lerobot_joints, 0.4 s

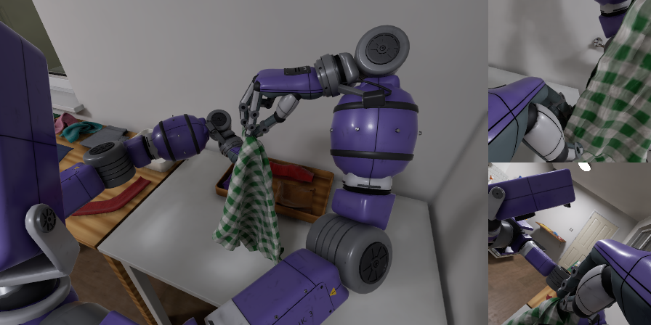R joints 121 35 -26 70 133 -110 -37, 448 -163 1238, -16 47 -87, -26 83 50, 0, tips 14 37 125, 24 48 125, 6 49 125, -10 43 56. L joints 119 5 -78 52 139 -81 -13, 481 -136 1014, -77 -19 -61, -24 97 0, 26, tips 15 -26 124, 24 -68 125, 6 -68 126, -10 -40 66. Torso joints 343. Base. Camera 84 -318 1468, 71 34 -61, 41 -91 -3
{"right_j1.pos": 120.7, "right_j2.pos": 34.7, "right_j3.pos": -26.4, "right_j4.pos": 70.0, "right_j5.pos": 133.3, "right_j6.pos": -110.4, "right_j7.pos": -36.5, "right_grip.pos": 0, "right_thumb_x.pos": 13.7, "right_thumb_y.pos": 36.8, "right_thumb_z.pos": 124.9, "right_index_x.pos": 24.0, "right_index_y.pos": 47.8, "right_index_z.pos": 125.0, "right_middle_x.pos": 5.8, "right_middle_y.pos": 49.2, "right_middle_z.pos": 125.2, "right_ring_x.pos": -10.1, "right_ring_y.pos": 43.3, "right_ring_z.pos": 55.7, "left_j1.pos": 118.8, "left_j2.pos": 4.9, "left_j3.pos": -78.4, "left_j4.pos": 51.7, "left_j5.pos": 139.2, "left_j6.pos": -81.5, "left_j7.pos": -12.5, "left_grip.pos": 27, "left_thumb_x.pos": 15.0, "left_thumb_y.pos": -26.4, "left_thumb_z.pos": 123.9, "left_index_x.pos": 23.7, "left_index_y.pos": -67.5, "left_index_z.pos": 124.9, "left_middle_x.pos": 6.1, "left_middle_y.pos": -67.8, "left_middle_z.pos": 125.8, "left_ring_x.pos": -10.1, "left_ring_y.pos": -40.1, "left_ring_z.pos": 66.5, "t1.pos": 343.2, "forward.pos": 0.0, "left.pos": 0.0, "turn_left.pos": 0.0}

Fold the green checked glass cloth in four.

{"right_j1.pos": 120.8, "right_j2.pos": 34.7, "right_j3.pos": -26.4, "right_j4.pos": 70.0, "right_j5.pos": 133.3, "right_j6.pos": -110.4, "right_j7.pos": -36.5, "right_grip.pos": 0, "right_thumb_x.pos": 17.0, "right_thumb_y.pos": 56.8, "right_thumb_z.pos": 117.7, "right_index_x.pos": 21.4, "right_index_y.pos": 40.2, "right_index_z.pos": 121.9, "right_middle_x.pos": 5.1, "right_middle_y.pos": 40.2, "right_middle_z.pos": 120.3, "right_ring_x.pos": -10.0, "right_ring_y.pos": 43.4, "right_ring_z.pos": 55.7, "left_j1.pos": 118.7, "left_j2.pos": 5.1, "left_j3.pos": -78.3, "left_j4.pos": 52.7, "left_j5.pos": 139.1, "left_j6.pos": -80.9, "left_j7.pos": -12.1, "left_grip.pos": 28, "left_thumb_x.pos": 15.1, "left_thumb_y.pos": -26.2, "left_thumb_z.pos": 123.9, "left_index_x.pos": 23.7, "left_index_y.pos": -67.7, "left_index_z.pos": 125.0, "left_middle_x.pos": 6.0, "left_middle_y.pos": -67.8, "left_middle_z.pos": 125.8, "left_ring_x.pos": -10.1, "left_ring_y.pos": -40.1, "left_ring_z.pos": 66.6, "t1.pos": 343.2, "forward.pos": 0.2, "left.pos": 0.0, "turn_left.pos": 0.0}
